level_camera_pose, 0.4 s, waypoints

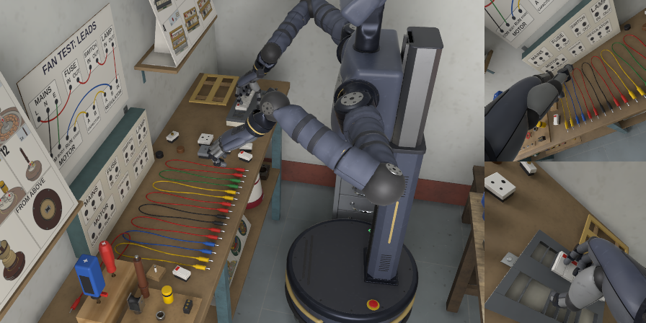R -10 1079 1710, 11 99 -2, -96 11 26, 34, tips 15 12 124, 15 80 126, 7 44 74, -10 40 66, -21 40 59. L -46 878 1092, 0 100 0, 99 0 -16, 0, tips 64 -96 80, 23 -80 105, 5 -84 111, -13 -78 106, -31 -69 91. Base. Camera 1947, -2 63 78, 100 3 0
R497770677511599498404511526034t500500500i500500500m500500500r500500500l500500500 L488720523500600500599500484000t500500500i500500500m500500500r500500500l500500500 B500500500

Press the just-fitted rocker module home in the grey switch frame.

R494767668511599497404512526036i500502500r500500499l499500499 Lt501500499i500499501
